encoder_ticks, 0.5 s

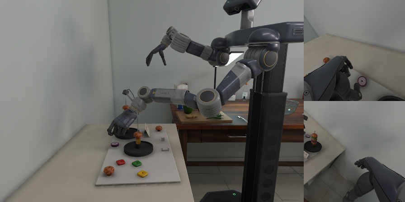R joints -18 108 68 100 -75 -103 -79, 451 -379 383, 0 0 -100, 100 0 0, 96, tips 15 -12 123, 21 106 124, 4 106 125, -13 107 122, -28 104 102. L joints 10 58 -63 53 11 -65 101, 712 103 76, 31 -28 -91, -66 -75 0, 30, tips 16 -16 107, 16 -78 107, 6 -44 74, -10 -40 66, -21 -39 60. Torso joints 601. Base. Camera 633 1039 441, -10 -97 -22, -99 11 -2
1845,3281,2820,3184,1198,873,1152,96,15,-12,123,21,106,124,4,106,125,-13,107,122,-28,104,102,2160,2702,1334,2647,2168,1303,3194,30,16,-16,107,16,-78,107,6,-44,74,-10,-40,66,-21,-39,60,601,0,0,2048

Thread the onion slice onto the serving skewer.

1845,3281,2820,3183,1198,873,1153,96,15,-12,123,21,106,124,4,106,125,-13,107,122,-28,104,102,2152,2675,1331,2629,2138,1321,3230,31,16,-16,107,16,-78,107,6,-44,74,-10,-40,66,-21,-39,60,601,0,0,2048
